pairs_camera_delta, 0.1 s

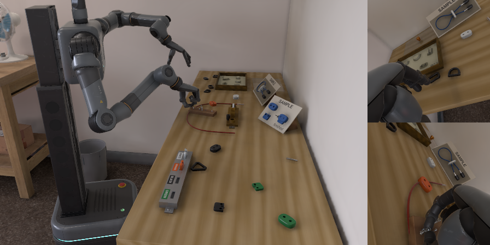R 42 -75 1565, 24 93 29, 86 -34 39, 0, tips 17 36 107, 24 53 109, 6 44 69, -13 41 62. L -30 -323 1832, 2 91 40, -98 9 -16, 96, tips 17 13 122, 29 -106 123, 6 -107 125, -18 -107 121. Base. Camera 592, -2 -91 -40

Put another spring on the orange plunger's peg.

R: position x=-1 y=-13 z=-22 rotation rx=-0.4 ry=+0.3 rz=+0.5 thumb thumb_x=+1 thumb_y=+2 thumb_z=-1 index index_x=+0 index_y=-2 index_z=-1 middle middle_x=+0 middle_y=+0 middle_z=+0 ring ring_x=+0 ring_y=+0 ring_z=+0 | L: position x=+0 y=+0 z=+0
